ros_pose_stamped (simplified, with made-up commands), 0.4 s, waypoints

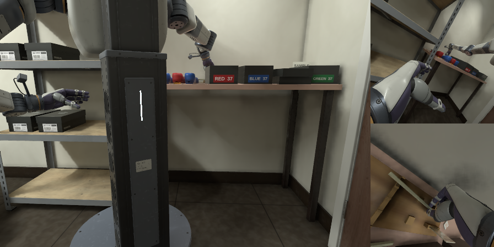R 533 -730 845, -43 -2 -90, 66 -69 -29, 0, tips 15 36 124, 16 55 126, 6 44 74, -10 40 66, -21 39 59. L 237 123 764, -30 -93 -23, -87 36 -34, 96, tips 15 12 123, 21 -106 124, 4 -106 125, -13 -107 122, -28 -104 102. Base. Camera -727 171 854, 85 -47 -21, -49 -87 0
right_pose: {position: {x: 0.5330, y: -0.7304, z: 0.8447}, orientation: {x: -0.897, y: -0.384, z: 0.205, w: 0.076}}
right_gripper: {position: 0.0000}
right_thumb: {thumb_x: 0.0149, thumb_y: 0.0359, thumb_z: 0.1245}
right_index: {index_x: 0.0163, index_y: 0.0552, index_z: 0.1263}
right_middle: {middle_x: 0.0065, middle_y: 0.0439, middle_z: 0.0743}
right_ring: {ring_x: -0.0098, ring_y: 0.0403, ring_z: 0.0660}
right_little: {little_x: -0.0213, little_y: 0.0388, little_z: 0.0595}
left_pose: {position: {x: 0.2373, y: 0.1226, z: 0.7644}, orientation: {x: 0.343, y: -0.707, z: 0.447, w: 0.428}}
left_gripper: {position: 0.0960}
left_thumb: {thumb_x: 0.0150, thumb_y: 0.0120, thumb_z: 0.1231}
left_index: {index_x: 0.0211, index_y: -0.1057, index_z: 0.1242}
left_middle: {middle_x: 0.0040, middle_y: -0.1062, middle_z: 0.1253}
left_ring: {ring_x: -0.0125, ring_y: -0.1069, ring_z: 0.1215}
left_little: {little_x: -0.0281, little_y: -0.1044, little_z: 0.1022}
base: {forward: 0.0000, left: 0.0000, turn_left: 0.000}

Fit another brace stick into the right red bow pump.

right_pose: {position: {x: 0.5329, y: -0.7290, z: 0.8616}, orientation: {x: -0.896, y: -0.386, z: 0.205, w: 0.075}}
right_thumb: {thumb_x: 0.0159, thumb_y: 0.0453, thumb_z: 0.1214}
right_index: {index_x: 0.0173, index_y: 0.0461, index_z: 0.1221}
right_middle: {middle_x: 0.0065, middle_y: 0.0439, middle_z: 0.0713}
right_ring: {ring_x: -0.0098, ring_y: 0.0403, ring_z: 0.0630}
right_little: {little_x: -0.0203, little_y: 0.0388, little_z: 0.0565}
